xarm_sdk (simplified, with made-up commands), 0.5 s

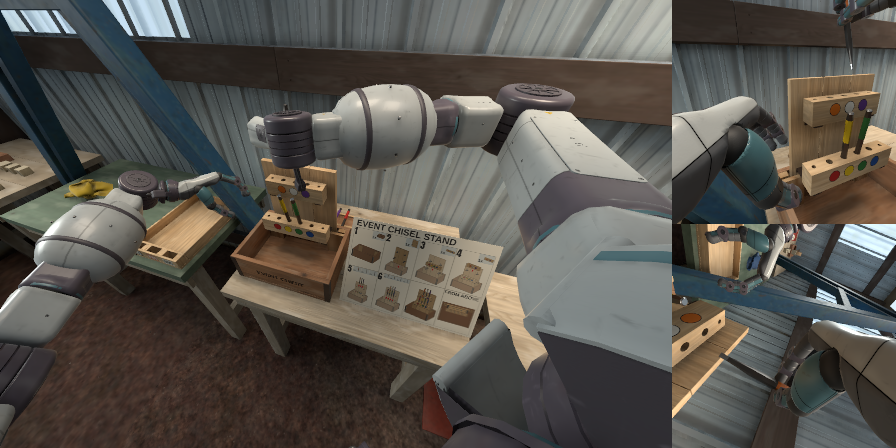R 719 -253 496, 67 -70 -23, 72 69 0, 7, tips 21 43 153, 30 70 155, 6 72 155. L 810 -77 258, -30 -56 -77, -53 77 -36, 69, tips 21 -13 153, 30 -102 154, 6 -103 154. Base. Head -32 44. Camera 122 -43 735, 61 -38 -69, -53 -85 0
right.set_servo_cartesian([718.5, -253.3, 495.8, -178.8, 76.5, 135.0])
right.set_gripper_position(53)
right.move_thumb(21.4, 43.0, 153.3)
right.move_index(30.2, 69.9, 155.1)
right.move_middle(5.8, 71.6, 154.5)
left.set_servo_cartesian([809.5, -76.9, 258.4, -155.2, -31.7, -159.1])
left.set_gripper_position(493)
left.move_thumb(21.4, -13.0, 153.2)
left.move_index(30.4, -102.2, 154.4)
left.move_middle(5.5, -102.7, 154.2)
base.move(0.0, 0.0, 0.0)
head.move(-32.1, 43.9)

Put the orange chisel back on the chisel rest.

right.set_servo_cartesian([742.1, -383.0, 497.4, -182.6, 52.7, 133.4])
right.set_gripper_position(0)
right.move_thumb(23.3, 53.5, 150.3)
right.move_index(29.7, 61.3, 152.0)
right.move_middle(5.9, 68.8, 153.4)
left.set_servo_cartesian([809.5, -77.4, 258.8, -155.2, -31.6, -159.2])
left.set_gripper_position(494)
left.move_thumb(21.2, -12.7, 153.2)
left.move_index(30.3, -102.3, 154.4)
left.move_middle(5.6, -103.3, 154.3)
